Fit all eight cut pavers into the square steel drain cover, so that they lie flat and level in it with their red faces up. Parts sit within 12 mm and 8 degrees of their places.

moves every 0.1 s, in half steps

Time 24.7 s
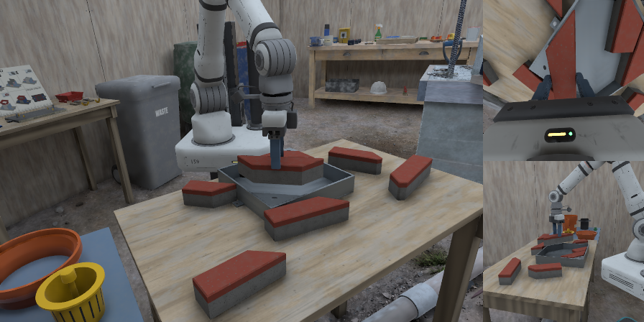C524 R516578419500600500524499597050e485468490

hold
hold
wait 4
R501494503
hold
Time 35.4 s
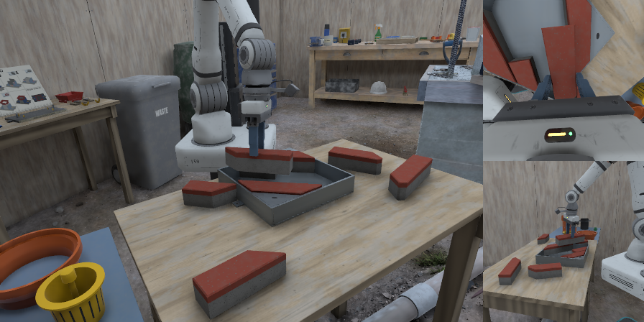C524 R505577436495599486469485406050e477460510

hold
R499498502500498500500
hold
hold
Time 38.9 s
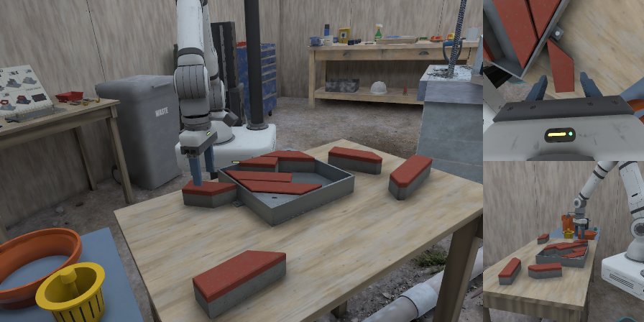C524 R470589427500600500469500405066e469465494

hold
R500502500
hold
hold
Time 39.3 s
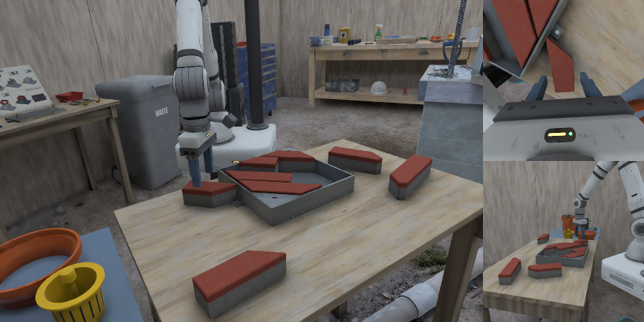C524 R470589427500600501469500405066e469465493

hold
R500506500
R502514501
R502524501498500499500
R503526503
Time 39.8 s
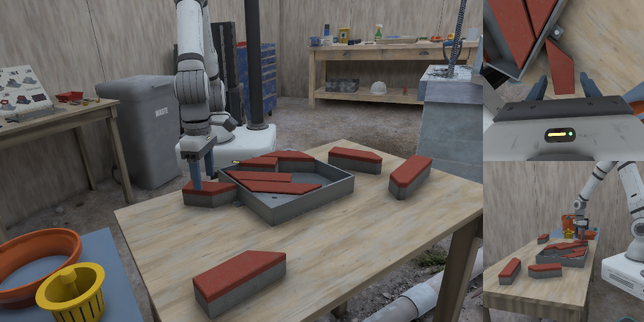C524 R470592427500600500469500405066e469466491

R501520503
R500512500499500502472
hold
R500502500500500500500
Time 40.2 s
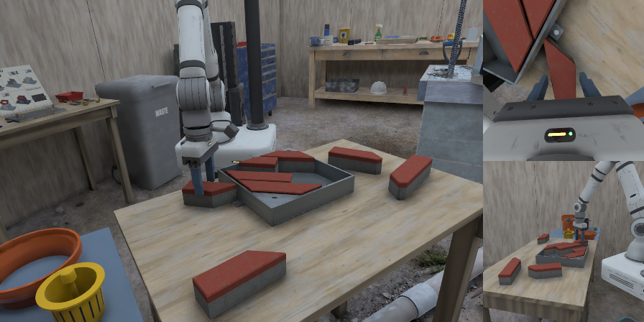C524 R471595427500600499469499405058e469467489

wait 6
R501502498
hold
hold
R501490498
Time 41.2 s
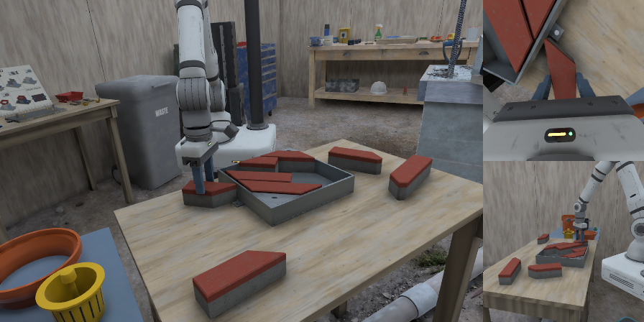C524 R471595427500600499469499405050e469467489

R501474498
R500442500
R500418500
R500414500
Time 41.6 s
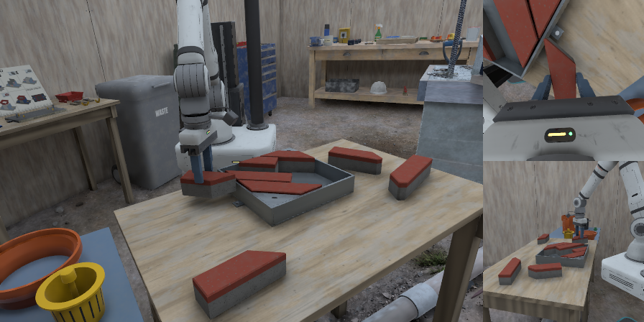C524 R471585427500600500469500405050e469464496

R500430500
R508460501
R522482500
R550496500497498501500
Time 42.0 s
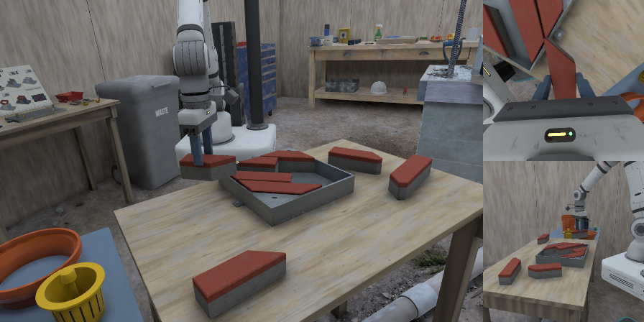C524 R472576427500600500469499405050e469462502

R579496499495498502500
R600496501495496502500
R608496500495496502500
R612498502493498501500
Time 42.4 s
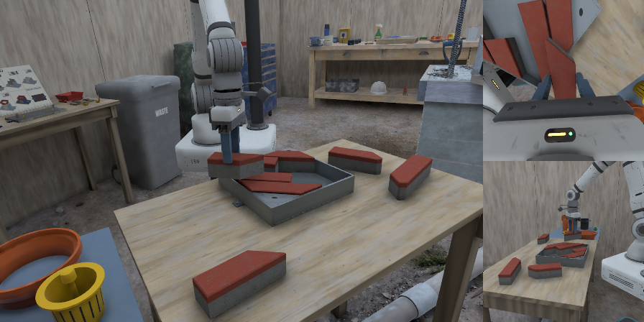C524 R492576427498600496471495404050e475462502

R614496503493498501500
R615496501493496501500
R616496499
R613498500496498500500
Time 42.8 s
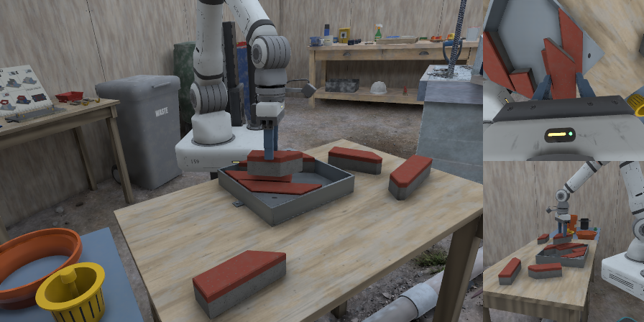C524 R516576427497600491473491404050e483464500

R608496500493498501500
R595500501493496501500
R578502500
R550504500498498499500
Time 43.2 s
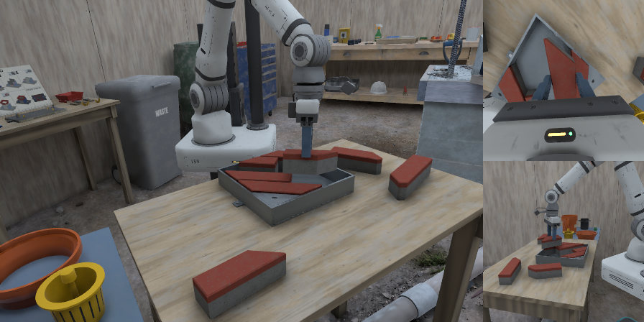C524 R536577428496599487475487404050e492467497

R526504500
hold
R500498500
hold
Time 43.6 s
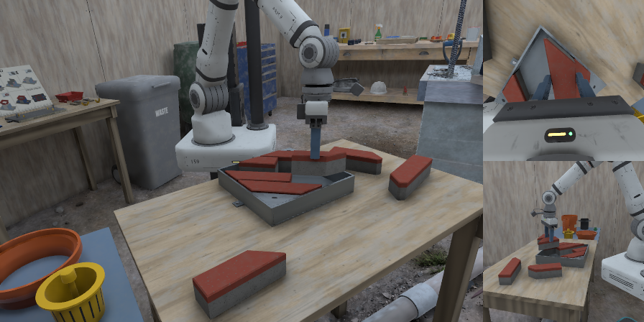C524 R540578428497599487475487404050e494468496

hold
hold
R499502502497500501500
R499510502496502500500
R500524504
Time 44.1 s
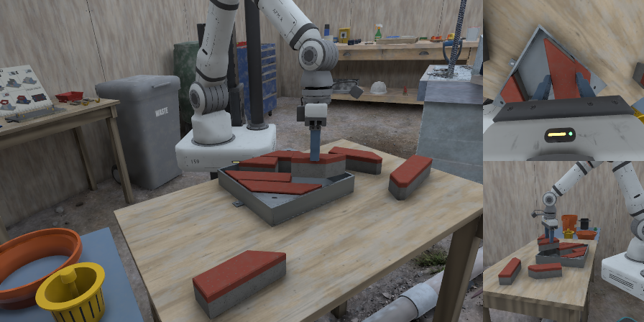C524 R540580428497599485474485405050e495468496

R499538502
R498546499
R495546496
R494538498
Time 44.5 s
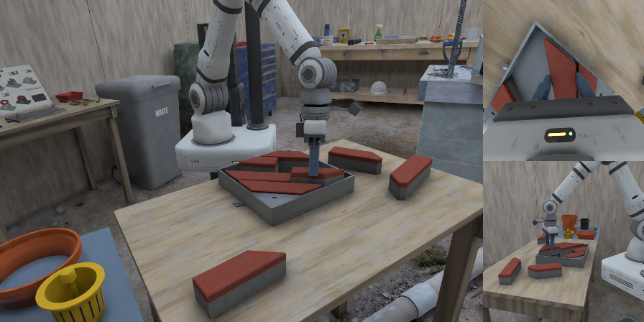C524 R539590427496599485475485404050e498471492

R499526497
R500512500
R500504500500500500511
hold
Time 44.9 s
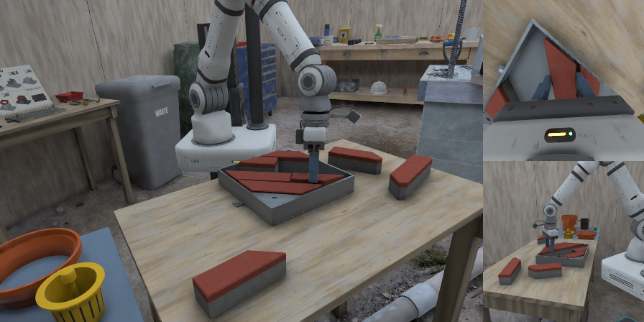C524 R539593427497599485475485404052e499472490

hold
hold
hold
hold
R500486500500500500505
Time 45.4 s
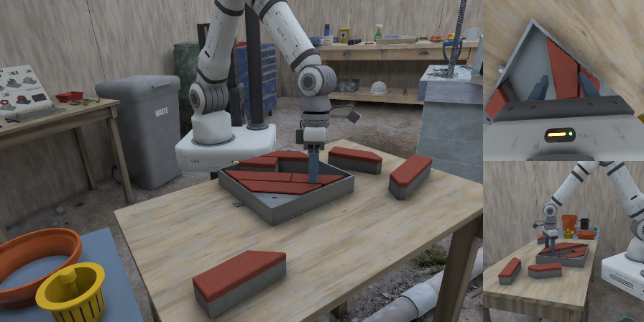C524 R539593427496599485475485404061e499472490

R498474499
R490468487500496500500
R480474470503490499500
R462486441504480500500
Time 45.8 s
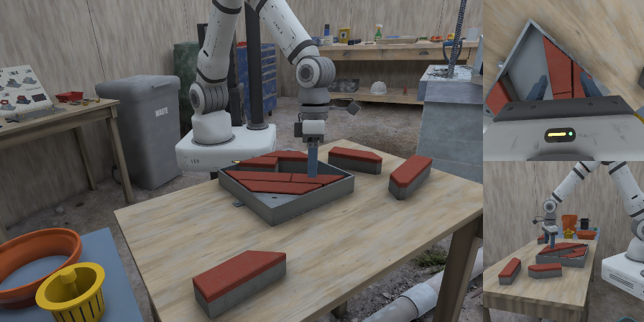C524 R537588424497599486478485404066e497471491

R448496417504474500500
R438500404504470500500
R435500401504468500500
R434498398506466500500
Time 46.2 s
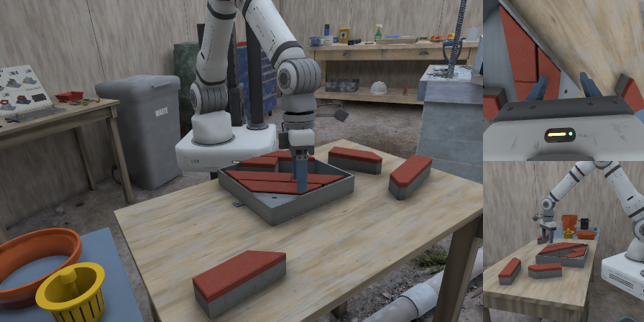C524 R525587405500599489498489401066e492475480

R434500398506466500500
R434500398504466500500
R434500398504466500500
R433500398504466502500
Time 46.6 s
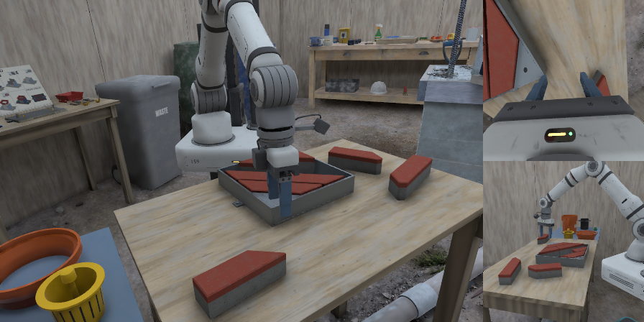C524 R511587384502600494523494403066e487484466

R433500398504468502500
R434500400506468502500
R437500404506468502500
R443504413503472503500
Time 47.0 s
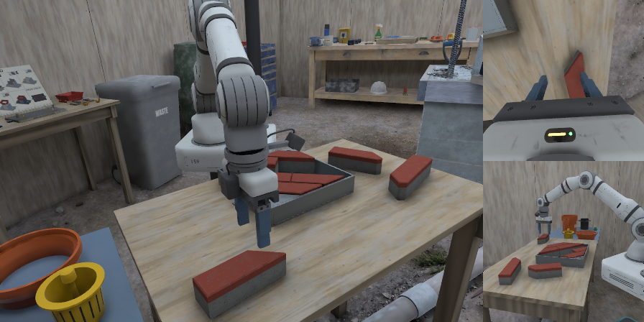C524 R497587362501600499545499411066e481500450

R453506430501478503500
R471508455499486502500
R486508477500492500500
R497504492
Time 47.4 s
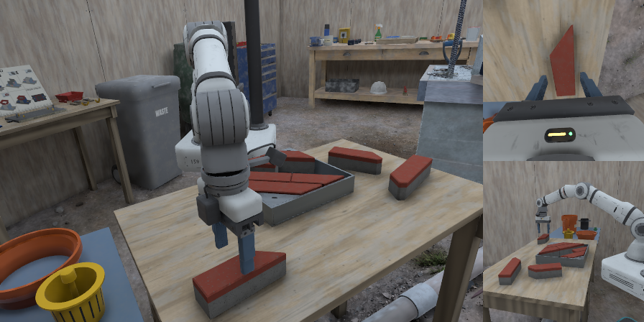C524 R490589352500600500555500417066e479512442

hold
R500500500
hold
hold
R502506501
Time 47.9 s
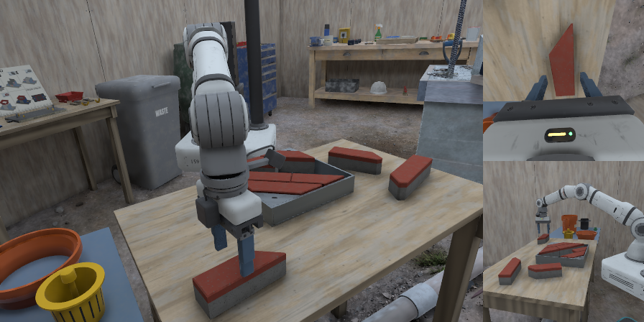C524 R490589352500600500556500417066e479513442

R503514503
R503522503497500501500
R501524503
R501518503
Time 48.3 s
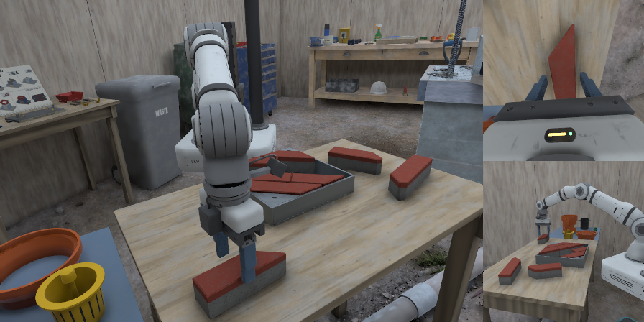C524 R490593352500600499556500417066e479512442

R502512501500500500472
R502506501
hold
hold
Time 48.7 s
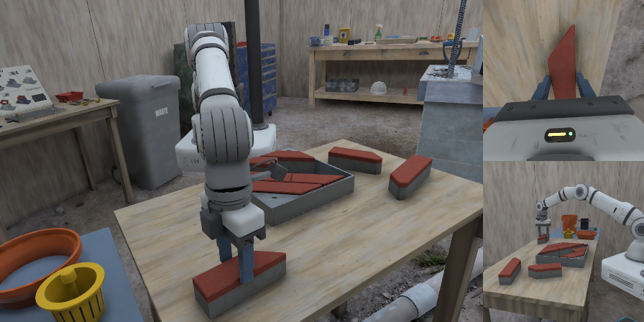C524 R490595352500600499556500417050e479513442

R500500500
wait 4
R500488500
R500472500
R500440500
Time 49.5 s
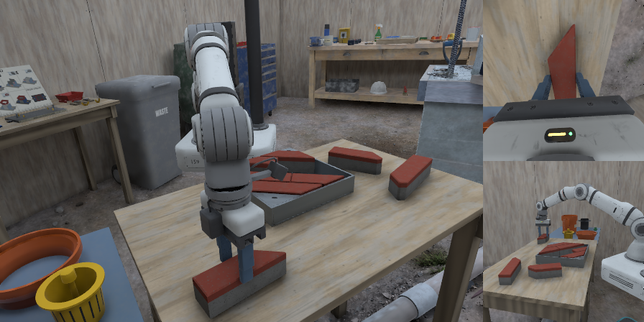C524 R490594352500600500556500417050e479512442

R499414502
R503410508500502500500
R509428521500504500500
R522456546502512501500
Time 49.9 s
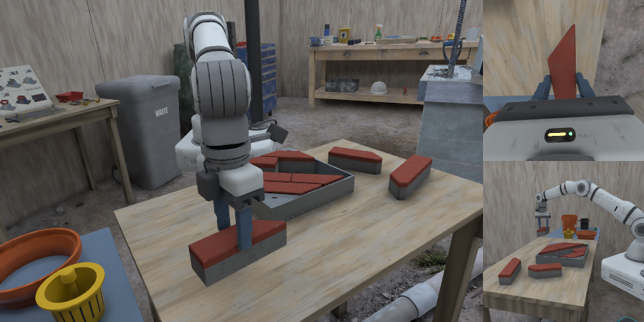C524 R491578354500600500554500416050e479506446

R533478575504518502500
R544490597504522502500
R546492606504526502500
R546492611506526502500
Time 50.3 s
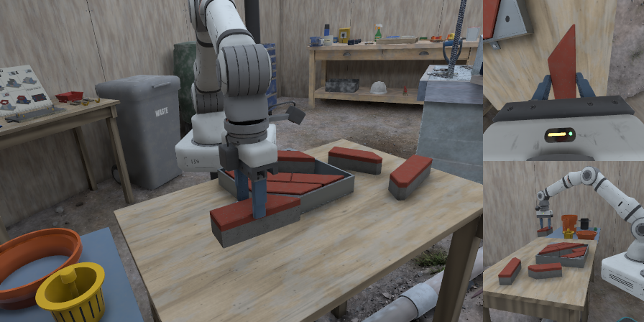C524 R499576372499600502541502409050e482490458

R547494609506526502500
R548494607506526502500
R550492608506526502500
R550492608504526500500
